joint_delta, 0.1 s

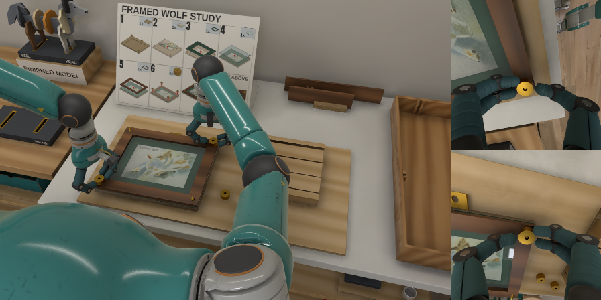R joints 83 16 -31 60 44 -108 118, 589 -44 841, -1 -2 -100, 24 -97 1, 25, tips 0 -22 129, 12 18 130, -12 22 131. L joints 123 68 -119 125 -88 54 -122, 396 196 841, 0 0 -100, -95 32 0, 24, tips 0 22 129, 12 -17 128, -12 -21 131. Torso joints 434. Base. Camera -155 -275 1636, 66 18 -73, 24 -97 -2

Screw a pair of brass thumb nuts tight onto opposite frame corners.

R510520460506545517241503t500499500i500502500m500501500 L509496490498504493781503t500500500i500497501m500499500 B500500500
